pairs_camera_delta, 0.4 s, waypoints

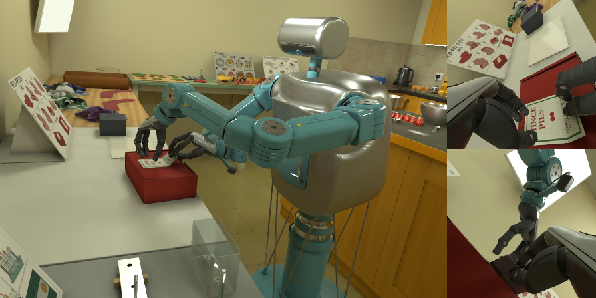R -157 18 1055, -90 44 -5, -36 -79 -50, 0, tips 15 41 123, 21 49 125, 2 50 124. L -219 17 1009, -13 95 27, 82 26 -52, 26, tips 15 -26 124, 21 -67 126, 4 -67 125. Base. Camera 458, 10 -94 -31

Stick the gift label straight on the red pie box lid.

R: position x=+0 y=+0 z=+0 rotation rx=+0.0 ry=-0.1 rz=-0.1 thumb thumb_x=+6 thumb_y=+33 thumb_z=-19 index index_x=-3 index_y=-29 index_z=-18 middle middle_x=+3 middle_y=-10 middle_z=-6 | L: position x=-8 y=+23 z=+17 rotation rx=+0.0 ry=-0.2 rz=+0.4 grip=+1 thumb thumb_x=+0 thumb_y=+0 thumb_z=+0 index index_x=+0 index_y=+1 index_z=-1 middle middle_x=+0 middle_y=+1 middle_z=+0 | base forward=+0 left=+0 turn_left=+0.0
